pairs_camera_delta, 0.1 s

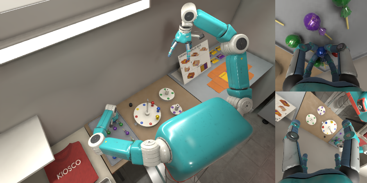R 243 -230 866, 3 62 78, -89 37 -26, 126, tips 0 -73 123, 72 0 123, 0 72 123, -72 0 123. L -195 243 1268, -1 54 84, -74 56 -37, 26, tips 0 20 121, 19 0 121, 0 -19 121, -20 0 121. Base. Camera 1163, -3 -62 -79

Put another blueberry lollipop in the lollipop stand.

R: position x=+0 y=+0 z=+0 | L: position x=+4 y=+3 z=-3 rotation rx=-2.4 ry=-3.8 rz=-7.1 grip=+6 thumb thumb_x=+0 thumb_y=+4 thumb_z=+3 index index_x=+5 index_y=+0 index_z=+3 middle middle_x=+0 middle_y=-5 middle_z=+2 ring ring_x=-4 ring_y=+0 ring_z=+3 | base forward=+0 left=+0 turn_left=+0.0
